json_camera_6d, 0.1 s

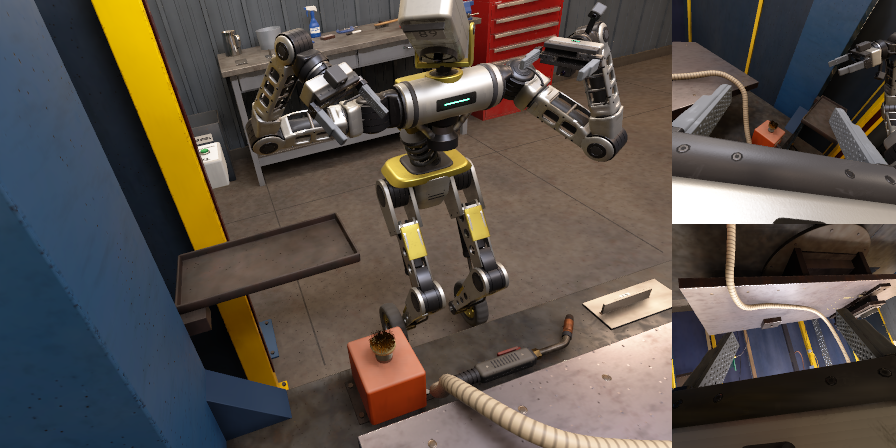R 51 -196 811, 65 76 -9, 70 -54 47, 110. L 460 -330 881, -69 53 -49, -71 -41 57, 110. Camera 917, -14 -82 -55
{"right": {"position": [0.051, -0.196, 0.811], "rotation": [-0.308, 0.367, 0.878, 0.696, -0.542, 0.471], "gripper": 0.110}, "left": {"position": [0.460, -0.330, 0.881], "rotation": [-0.103, -0.745, -0.659, -0.713, -0.407, 0.571], "gripper": 0.110}}

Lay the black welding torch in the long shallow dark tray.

{"right": {"position": [0.091, -0.156, 0.785], "rotation": [-0.289, 0.318, 0.903, 0.667, -0.610, 0.428], "gripper": 0.110}, "left": {"position": [0.460, -0.330, 0.881], "rotation": [-0.102, -0.745, -0.659, -0.712, -0.408, 0.571], "gripper": 0.110}}
